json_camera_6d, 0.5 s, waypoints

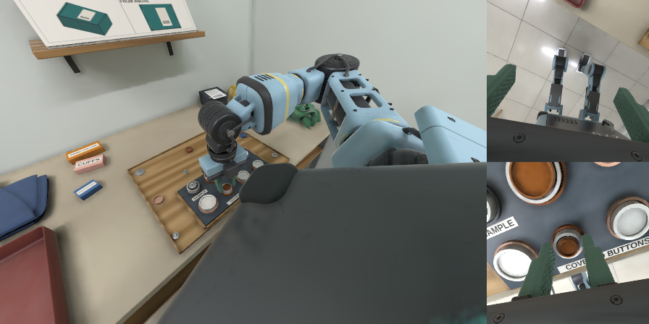R -50 67 479, -1 71 71, 82 -40 41, 31. L -241 140 26, 0 70 71, 51 -61 61, 110. Base. Head -60 45. Camera 437, 0 -70 -71
{"right": {"position": [-0.050, 0.067, 0.479], "rotation": [-0.567, -0.585, 0.581, 0.824, -0.396, 0.406], "gripper": 0.031}, "left": {"position": [-0.241, 0.140, 0.026], "rotation": [-0.862, -0.360, 0.357, 0.507, -0.613, 0.606], "gripper": 0.110}, "base": [0.000, 0.000, 0.000], "head": [-1.039, 0.790]}

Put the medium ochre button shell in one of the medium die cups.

{"right": {"position": [-0.083, 0.016, 0.484], "rotation": [-0.567, -0.585, 0.580, 0.824, -0.395, 0.406], "gripper": 0.031}, "left": {"position": [-0.241, 0.140, 0.026], "rotation": [-0.862, -0.361, 0.356, 0.507, -0.613, 0.606], "gripper": 0.110}, "base": [0.000, 0.000, 0.000], "head": [-1.039, 0.788]}
